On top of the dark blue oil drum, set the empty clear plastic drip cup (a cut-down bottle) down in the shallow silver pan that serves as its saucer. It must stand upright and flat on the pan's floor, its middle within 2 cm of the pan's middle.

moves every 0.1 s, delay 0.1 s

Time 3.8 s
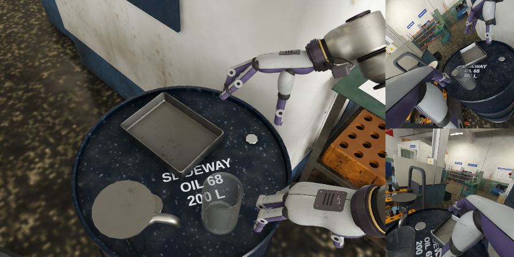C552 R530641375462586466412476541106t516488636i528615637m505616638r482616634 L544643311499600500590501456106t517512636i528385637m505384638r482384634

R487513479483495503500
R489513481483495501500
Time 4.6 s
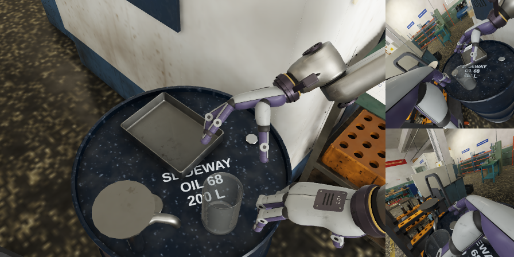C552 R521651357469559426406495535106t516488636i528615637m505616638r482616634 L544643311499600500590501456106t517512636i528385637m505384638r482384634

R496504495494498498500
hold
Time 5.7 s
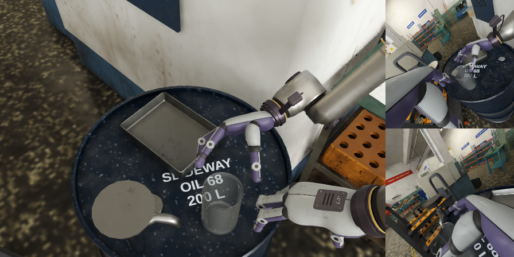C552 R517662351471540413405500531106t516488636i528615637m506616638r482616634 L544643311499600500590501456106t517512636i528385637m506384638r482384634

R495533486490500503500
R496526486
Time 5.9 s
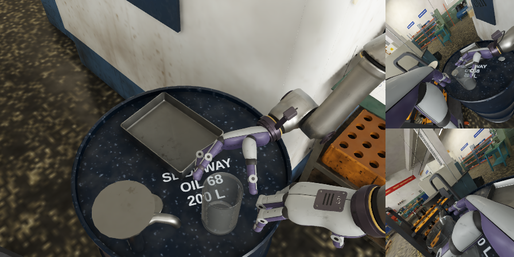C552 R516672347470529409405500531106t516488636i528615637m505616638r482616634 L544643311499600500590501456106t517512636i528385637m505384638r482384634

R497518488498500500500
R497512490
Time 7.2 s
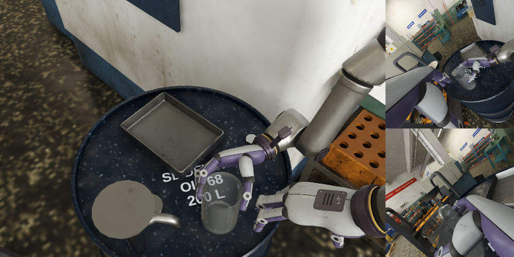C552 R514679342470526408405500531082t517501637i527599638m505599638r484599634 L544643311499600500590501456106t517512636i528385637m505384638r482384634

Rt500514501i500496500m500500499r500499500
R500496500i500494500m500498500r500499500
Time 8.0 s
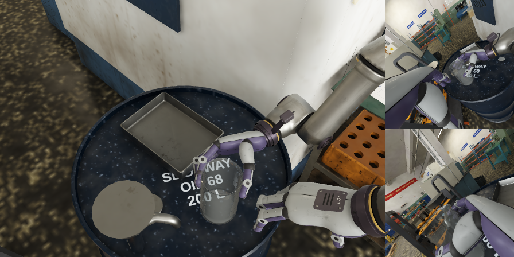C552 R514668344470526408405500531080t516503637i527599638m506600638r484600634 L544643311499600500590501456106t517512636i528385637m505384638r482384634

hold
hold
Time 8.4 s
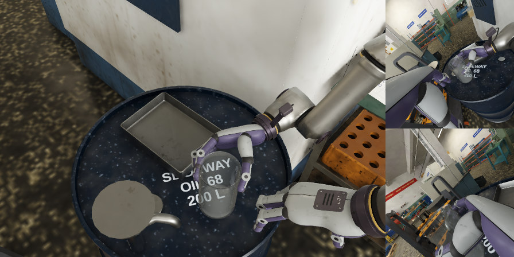C552 R513664346470526408405500531080t516503637i527599638m506600638r484600634 L544643311499600500590501456106t517512636i528385637m506384638r482384634

R489495524500505500500
R483495535500507500500
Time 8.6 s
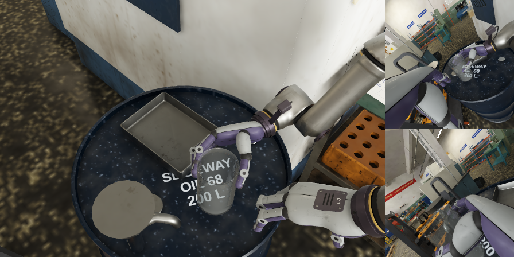C552 R511663349468526409406500533080t516503637i527599638m506600638r484600634 L544643311499600500590501456106t517512636i528385637m505384638r482384634

R480496542500508500500
R479497545500509500500
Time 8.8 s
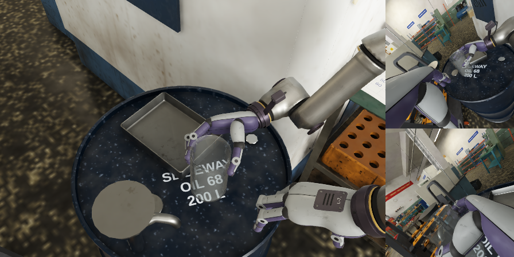C552 R508662355464526410407500537080t516503637i527599638m506600638r484600634 L544643311499600500590501456106t517512636i528385637m505384638r482384634

R479498545500510500500
R478499546500510500500
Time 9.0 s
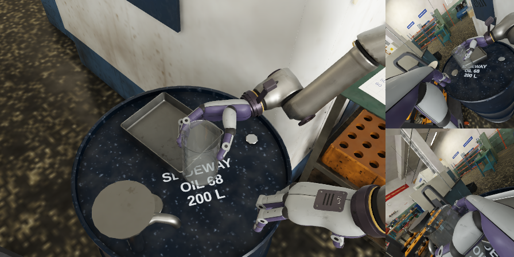C552 R502662368457526413410500545080t516503637i527599638m505600638r484600634 L544643311499600500590501456106t517512636i528385637m505384638r482384634

R478501546500509500500
R478501546500509501500
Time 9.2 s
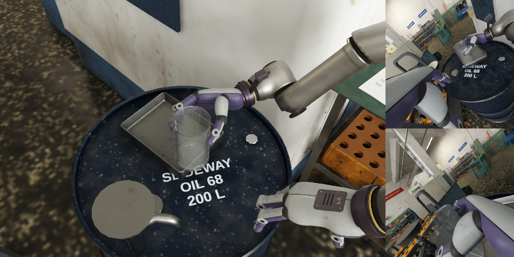C552 R497662378451526417414500551080t516503637i527599638m506600638r484600634 L544643311499600500590501456106t517512636i528385637m506384638r482384634

R478503545500510501500
R479508543500510500500
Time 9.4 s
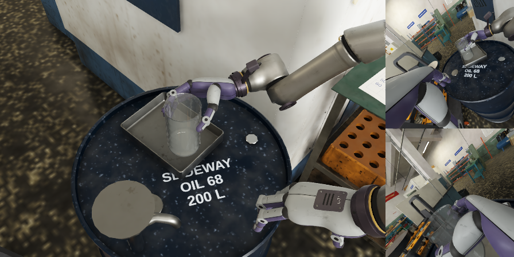C552 R493662386447525419416500555080t516503637i527599638m506600638r484600634 L544643311499600500590501456106t517512636i528385637m506384638r482384634

R481515540500509500500
R486524528500506500500
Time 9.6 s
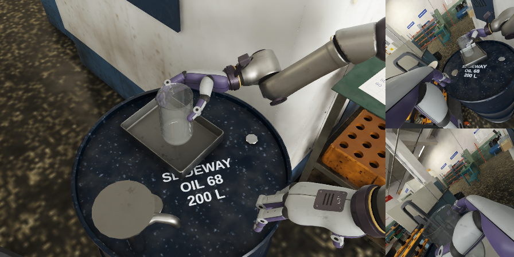C552 R488664398440525424421500562080t516503637i527599638m506600638r484600634 L544643311499600500590501456106t517512636i528385637m505384638r482384634

R491530517500504500500
R496525507
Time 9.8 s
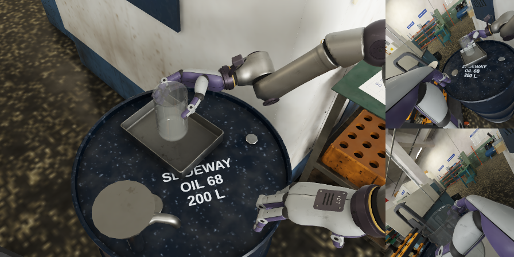C552 R485670404438526426424500564080t516503637i527599638m506600638r484600634 L544643311499600500590501456106t517512636i528385637m505384638r482384634

R499518502
R500511499
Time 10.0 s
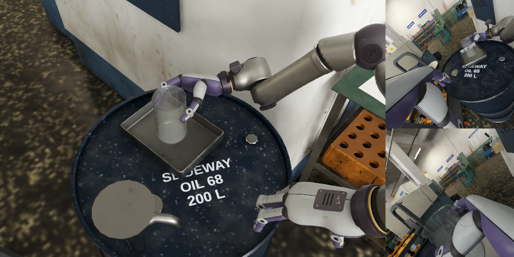C552 R484675405437525427424500565080t516503637i527599638m506600638r484600634 L544643311499600500590501456106t517512636i528385637m505384638r482384634

R500508499
R500504500
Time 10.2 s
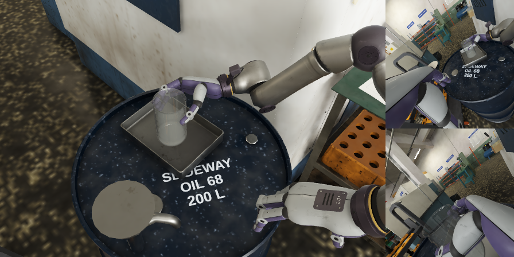C552 R484677405437525427424500565080t516503637i527599638m506600638r484600634 L544643311499600500590501456106t517512636i528385637m505384638r482384634

R500502500
Rt502513501
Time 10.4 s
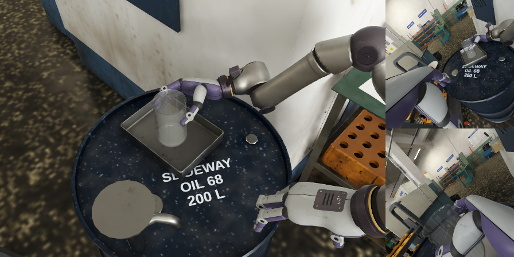C552 R484678405437525427424500566080t516503637i527599638m505600638r484600634 L544643311499600500590501456106t517512636i528385637m506384638r482384634

hold
Rt501510501i500495501m500498500
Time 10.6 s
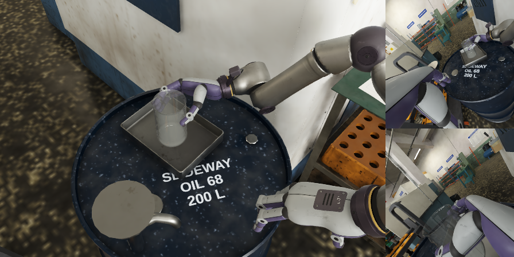C552 R484678405437525427425500566080t517503637i527599638m505600638r484600634 L544643311499600500590501456106t517512636i528385637m505384638r482384634

Rt500503500i500498500m500499500r500499500
Rt499500500i500501500m500501500r500501500
Rt499499500i500501500m500501500r500502500
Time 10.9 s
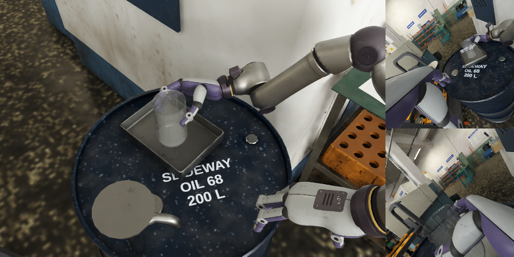C552 R484678405437525427424500566081t517502637i527600638m506600638r484600634 L544643311499600500590501456106t517512636i528385637m505384638r482384634

Rt499499500i500502500m500502500r500503500
Rt500498500i500502500m500503500r500503500
Rt500495500i501506500m500506500r499506500
Rt500489499i501511500m500511500r499510500
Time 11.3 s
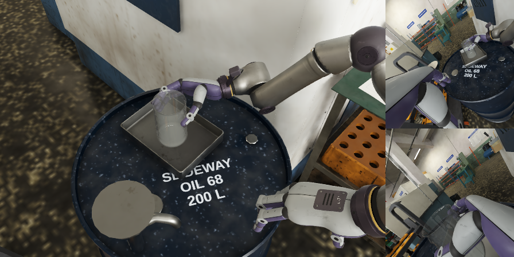C552 R484678405437525427424500566085t516500637i527602638m506602638r484603634 L544643311499600500590501456106t517512636i528385637m506384638r482384634

Rt500489498i501511499m500512500r499512500
Rr499508500
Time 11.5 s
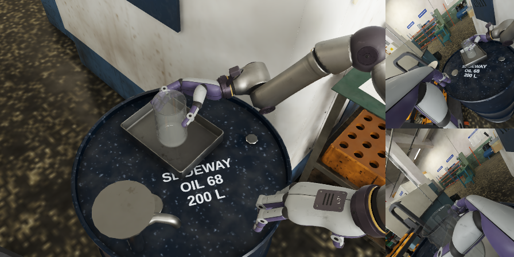C552 R484678405437525427424500566096t516495637i528608638m505607638r483608634 L544643311499600500590501456106t517512636i528385637m506384638r482384634

Rt500497499i500503499
Rr500501500
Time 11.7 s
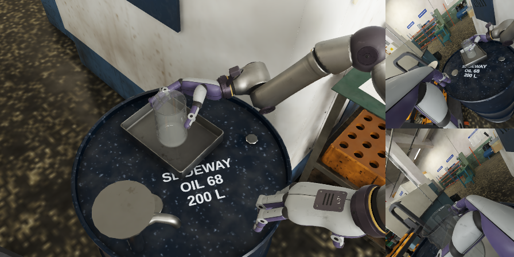C552 R484678405437525427424500566106t516489636i528614638m506614638r482615634 L544643311499600500590501456106t517512636i528385637m506384638r482384634

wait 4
R501499501
R507494507
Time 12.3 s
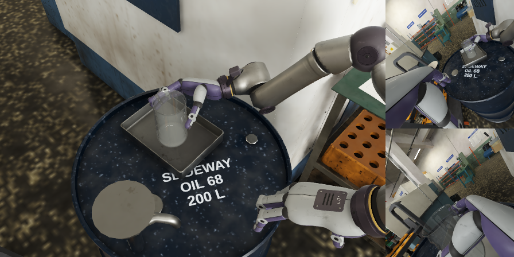C552 R484678405437525427424500566106t516488635i528615637m505616638r482616634 L544643311499600500590501456106t517512636i528385637m505384638r482384634

R513488516
R519477524
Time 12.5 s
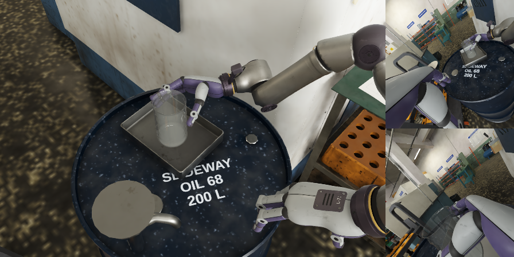C552 R486677406437525427424500566106t516488635i528615637m506616638r482616634 L544643311499600500590501456106t517512636i528385637m506384638r482384634

R524468528
R524462527
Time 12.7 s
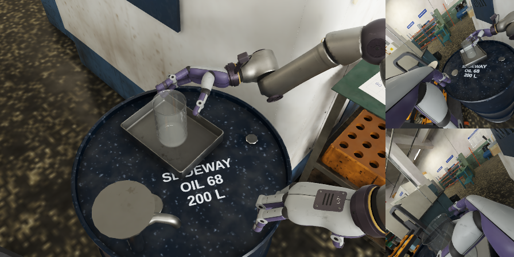C552 R491670413436525427425500566106t516488635i528615637m506616638r482616634 L544643311499600500590501456106t517512636i528385637m505384638r482384634

R521460525
R516464520
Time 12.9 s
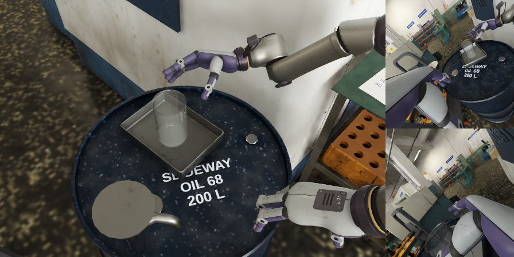C552 R496662418436525427425500566106t516488635i528615637m505616638r482616634 L544643311500600500590501456106t517512636i528385637m506384638r482384634

R512472514
R506484507
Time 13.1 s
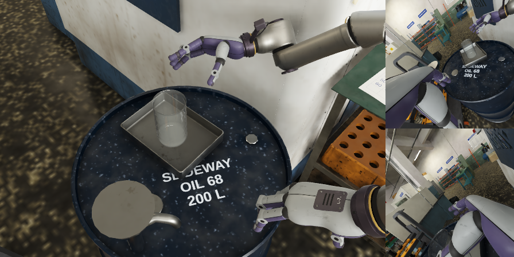C552 R499655422436526427425500566106t516488635i528615637m506616638r482616634 L544643311500600500590501456106t517512636i528385637m505384638r482384634

hold
hold
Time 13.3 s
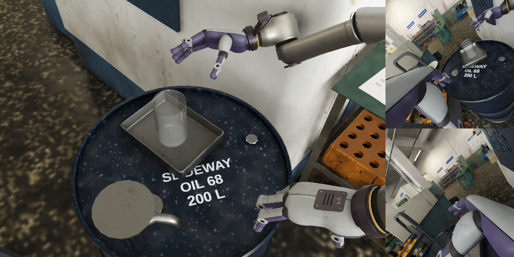C552 R501652423436526427425500566106t516488635i528615637m506616638r482616634 L544643311499600500590501456106t517512636i528385637m506384638r482384634

R500500500
hold
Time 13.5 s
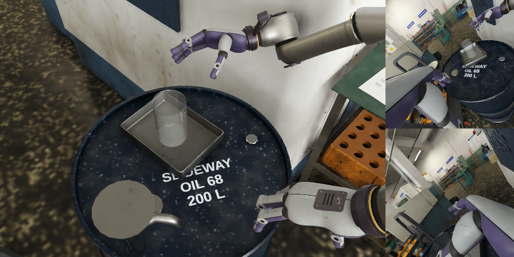C552 R500652424437525427425500566106t516488635i528615637m506616638r482616634 L544643311499600500590501456106t517512636i528385637m505384638r482384634

hold
hold
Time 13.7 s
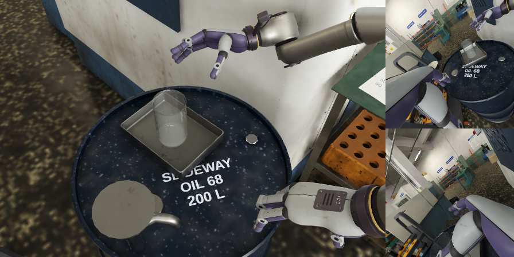C552 R500652424437525427425500566106t516488635i528615637m505616638r482616634 L544643311499600500590501456106t517512636i528385637m506384638r482384634

hold
hold
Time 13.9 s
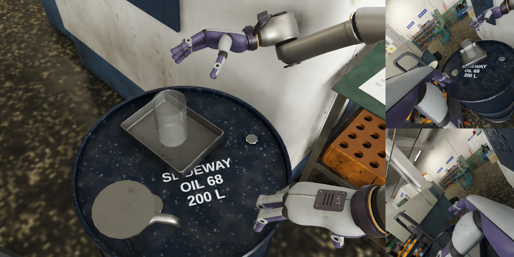C552 R500652424436525427425500566106t516488635i528615637m506616638r482616634 L544643311499600500590501456106t517512636i528385637m506384638r482384634

hold
